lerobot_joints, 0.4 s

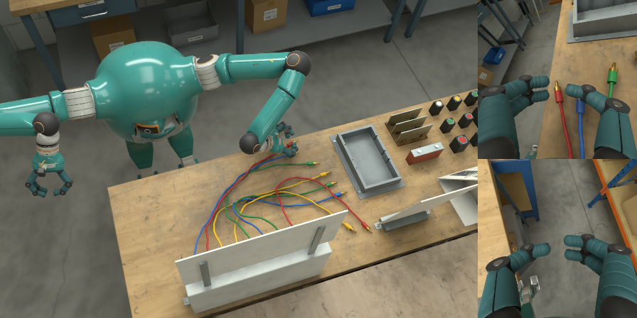R joints 163 111 -96 137 -87 105 -25, 396 -368 1099, 49 -30 -82, -27 -95 18, 18, tips 0 -18 129, 12 17 131, -12 17 130. L joints 144 88 -128 129 -96 115 56, 358 458 948, -20 79 -58, 97 6 -25, 22, tips 0 20 130, 12 -19 131, -12 -19 131. Torso joints 385. Base. Camera 1156 -19 2390, -47 16 -87, 31 95 0
{"right_j1.pos": 162.7, "right_j2.pos": 110.9, "right_j3.pos": -95.9, "right_j4.pos": 137.1, "right_j5.pos": -87.2, "right_j6.pos": 104.6, "right_j7.pos": -24.9, "right_grip.pos": 14, "right_thumb_x.pos": 0.0, "right_thumb_y.pos": -18.2, "right_thumb_z.pos": 129.4, "right_index_x.pos": 11.5, "right_index_y.pos": 16.8, "right_index_z.pos": 130.7, "right_middle_x.pos": -11.5, "right_middle_y.pos": 17.4, "right_middle_z.pos": 130.5, "left_j1.pos": 143.9, "left_j2.pos": 87.8, "left_j3.pos": -127.7, "left_j4.pos": 128.7, "left_j5.pos": -96.1, "left_j6.pos": 115.4, "left_j7.pos": 55.8, "left_grip.pos": 17, "left_thumb_x.pos": 0.0, "left_thumb_y.pos": 19.9, "left_thumb_z.pos": 129.8, "left_index_x.pos": 11.5, "left_index_y.pos": -18.8, "left_index_z.pos": 130.8, "left_middle_x.pos": -11.5, "left_middle_y.pos": -18.8, "left_middle_z.pos": 130.7, "t1.pos": 385.4, "forward.pos": 0.0, "left.pos": 0.0, "turn_left.pos": 0.0}

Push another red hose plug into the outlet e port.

{"right_j1.pos": 162.7, "right_j2.pos": 110.9, "right_j3.pos": -96.0, "right_j4.pos": 137.1, "right_j5.pos": -87.2, "right_j6.pos": 104.6, "right_j7.pos": -24.9, "right_grip.pos": 15, "right_thumb_x.pos": 0.0, "right_thumb_y.pos": -18.3, "right_thumb_z.pos": 129.6, "right_index_x.pos": 11.5, "right_index_y.pos": 16.8, "right_index_z.pos": 130.3, "right_middle_x.pos": -11.5, "right_middle_y.pos": 17.2, "right_middle_z.pos": 130.3, "left_j1.pos": 143.1, "left_j2.pos": 88.0, "left_j3.pos": -127.8, "left_j4.pos": 128.4, "left_j5.pos": -95.9, "left_j6.pos": 115.5, "left_j7.pos": 57.4, "left_grip.pos": 18, "left_thumb_x.pos": 0.0, "left_thumb_y.pos": 20.1, "left_thumb_z.pos": 129.8, "left_index_x.pos": 11.5, "left_index_y.pos": -19.5, "left_index_z.pos": 130.4, "left_middle_x.pos": -11.5, "left_middle_y.pos": -19.5, "left_middle_z.pos": 130.4, "t1.pos": 385.4, "forward.pos": 0.1, "left.pos": 0.1, "turn_left.pos": 0.0}
